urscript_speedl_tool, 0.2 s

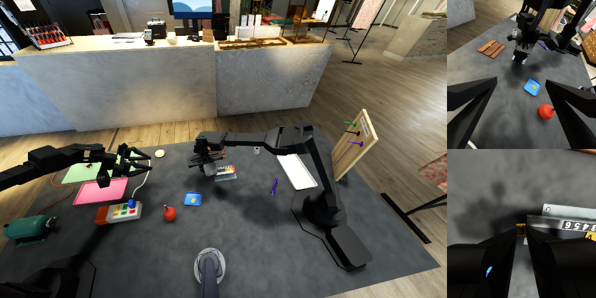R -78 622 432, 1 100 -4, 94 0 33, 11. L -280 471 365, 81 54 23, 41 -24 -88, 66. Camera 668, 0 73 68, 100 0 0

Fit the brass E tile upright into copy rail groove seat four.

speedl(in_tool([-0.007, 0.003, 0.000, 0.04, 0.00, 0.30]), a=5) # right
rq_move(223) # right
speedl(in_tool([0.000, 0.000, 0.000, 0.00, 0.00, 0.00]), a=5) # left
rq_move(0) # left
